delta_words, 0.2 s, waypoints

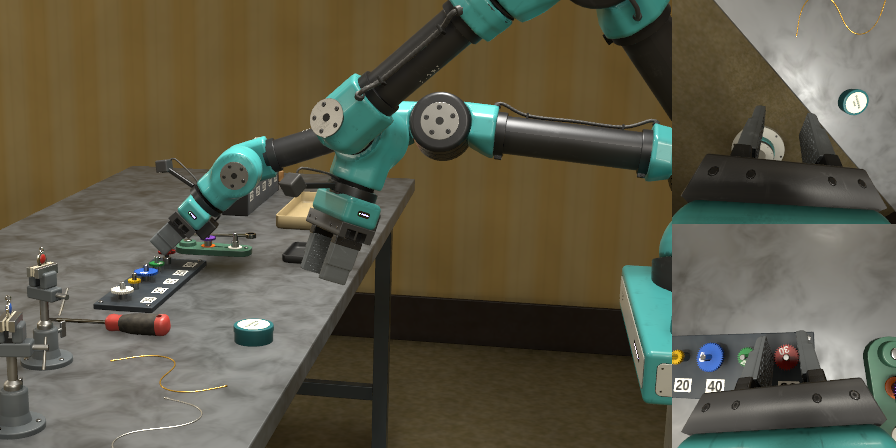R -307 498 1978, -72 70 4, 6 0 100, 31. L -10 401 1452, -32 93 -17, -47 0 88, 44. Camera 550, 0 23 97, 100 -1 0

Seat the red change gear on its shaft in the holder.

R down 6 near 1 close 6 L right 0
